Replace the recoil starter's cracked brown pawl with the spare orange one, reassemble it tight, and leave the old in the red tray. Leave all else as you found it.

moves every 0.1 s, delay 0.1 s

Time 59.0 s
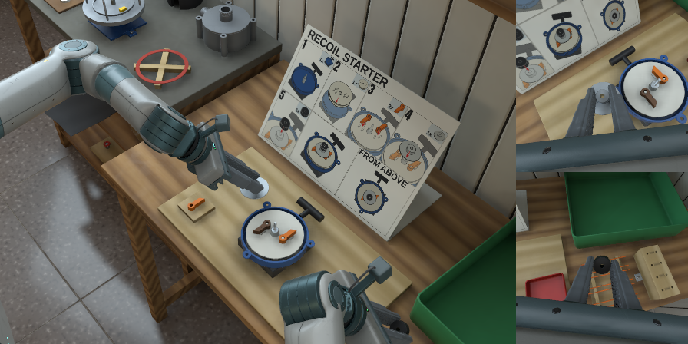C550 R561725356560577522534500406029e512686258 L503745449562577516526500403023e405708500

L491539518500494500500
L494532511
L496523506
L497515503
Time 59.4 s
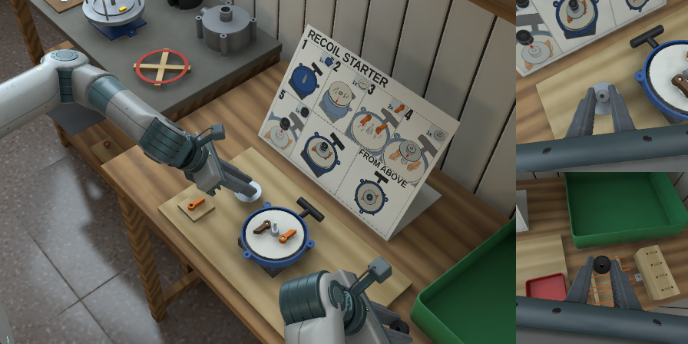C550 R561725356560577522534500406029e512686258 L500758457560577520532500405023e398716501

L498509501
L499505500
hold
hold
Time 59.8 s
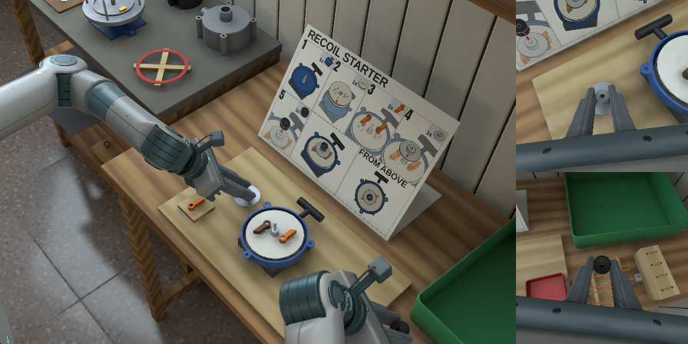C550 R561725356560577522534500406029e512686258 L500763457560577521533500406023e397718501

hold
L499499500500500500515
hold
hold
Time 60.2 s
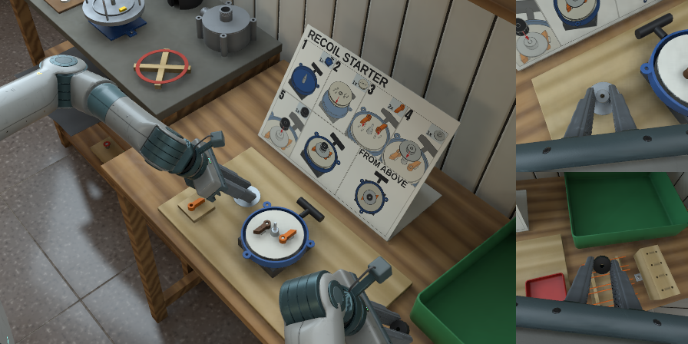C550 R561725356560577522534500406029e512686258 L500763457560577521533500406038e397718500

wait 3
L498496499
L497492499e502494501
L496485498500499500500e504489502
L496477496500498500500
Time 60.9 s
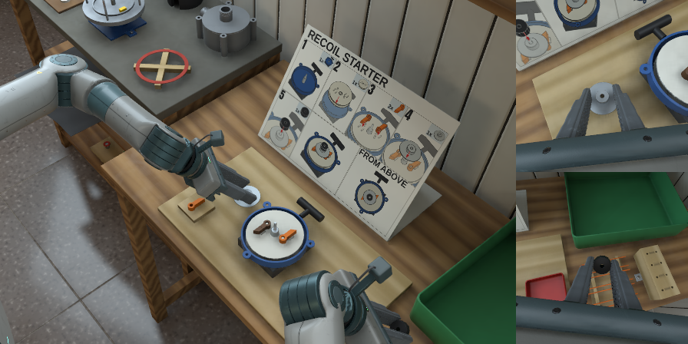C550 R561725356560577522534500406029e512686258 L500762457560577521533500406038e397718501

L498467491500495500500
L500458486500492500500
L503453478500488500500
L506454470500485501500e555478475
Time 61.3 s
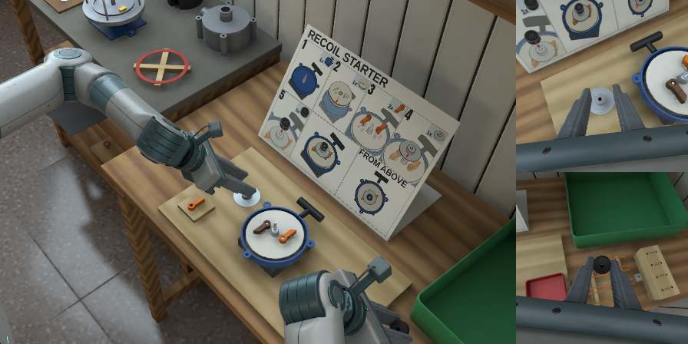C550 R561725356560577522534500406029e512686258 L499751454559577524539499408038e401713500

L507461460500483501500e564466468
L508469453501482500486e568453462
L508480449501483499500e565447458
L507490448501485499500e559447455
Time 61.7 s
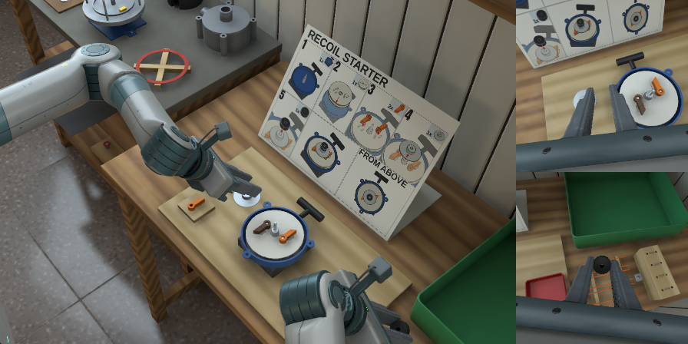C550 R562725356560577522534500406029e512685258 L502739441553577535555500416024e420703491

L505498455501488499500e548457457
L504503463501492499500e536468463
Re501503502 L502505475e522477475
L501505484500498500500e513484486
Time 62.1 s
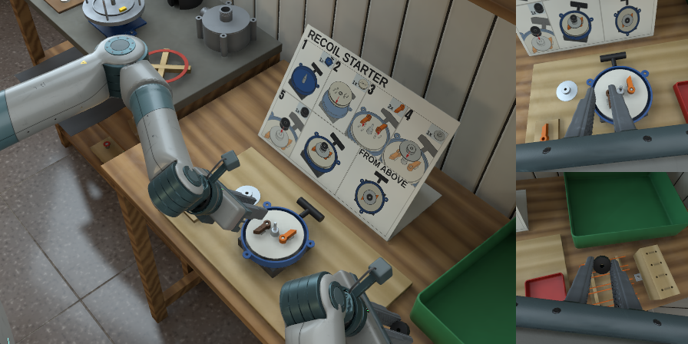C550 R562725356560577522534500406029e512686258 L504739427549576543565500424024e437688477

hold
hold
hold
hold
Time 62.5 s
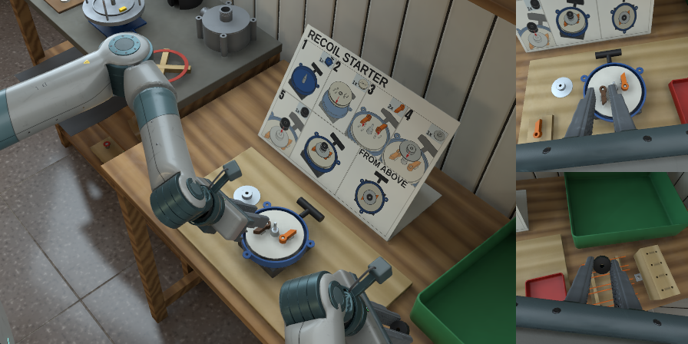C550 R562726356560577522534500406029e513687258 L505740424549576543566500425024e441684473

L499502500500500500493e500499501
L500505501e500495500
L501510502499500500500e500490499
Re500500501 L502515503
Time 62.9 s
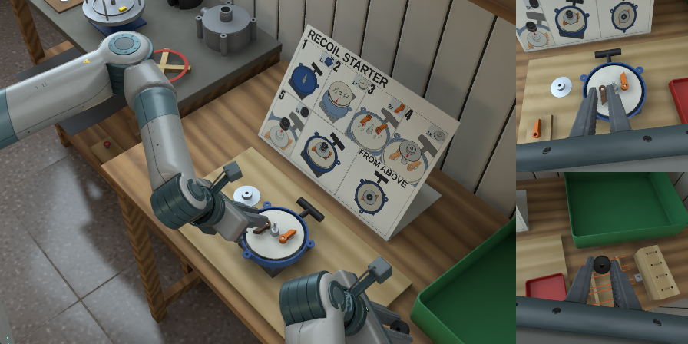C550 R561725356560577522534500406029e513686258 L505741424549576543566500425017e441683473

L503516504
L503517504
L502517504
L502514503500501500500
